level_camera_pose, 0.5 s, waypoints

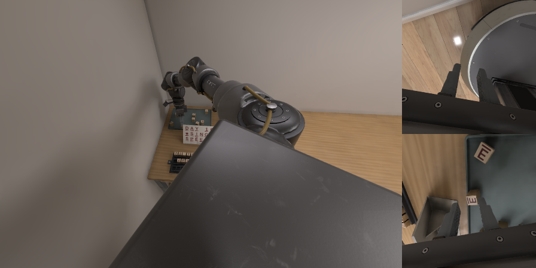R -128 665 605, 5 95 -29, -15 30 94, 33. L -155 1093 -277, 0 100 -1, 53 0 85, 30. Base. Head -58 53. Camera 1573, 0 79 61, 100 0 0
R468666401505595471485530594033 L461773181500600499553500585030 B500500500 E500500

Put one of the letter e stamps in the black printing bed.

R468672401505595471485530594009
